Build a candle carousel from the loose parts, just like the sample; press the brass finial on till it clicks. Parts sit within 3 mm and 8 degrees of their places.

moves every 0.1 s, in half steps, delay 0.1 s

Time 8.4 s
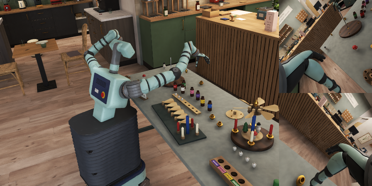C527 R611690724504600501597496523081t513490603i518589604m503590605e549674658 L460675804500600500402500479080t513510603i518411604m503410605e376668786

R492502490499504509500
hold
hold
hold
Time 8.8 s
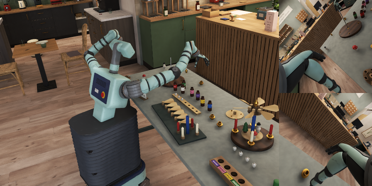C527 R610690723500600500598500522081t513490603i518589604m503590605e548673659 L460675804500600500402500479080t513510603i518411604m503410605e376668786

hold
hold
R495494492
hold
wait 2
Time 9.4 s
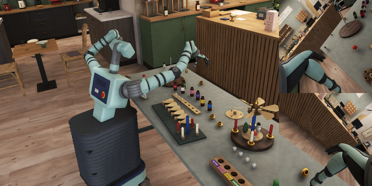C527 R610690722500600500598500522081t513490603i518589604m503590605e549674659 L460675804500600500402500479080t513510603i518411604m503410605e376668786

R498520496500506500500t500504501i500497501m500496500
R498546496500514500500t500509501i500491501m500490500
R498572496500518500500t500511501i500489501m500488500
R497586498500520500500t500513500i500488500m500488500
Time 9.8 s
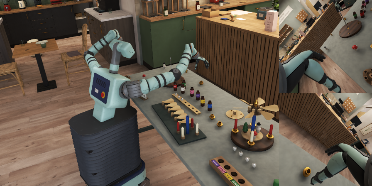C527 R609702723500600500599500511068t513499605i518579606m503580605e549679658 L460675804500600500402500479080t513510603i518411604m503410605e376668786

R498576496500520500500t500511500i500489500m500488500
R498556496500516500500t500512500i500489500m500488500
R496528495t500512500i500489500m500488500
R496506495t500506500i500496500m500495500
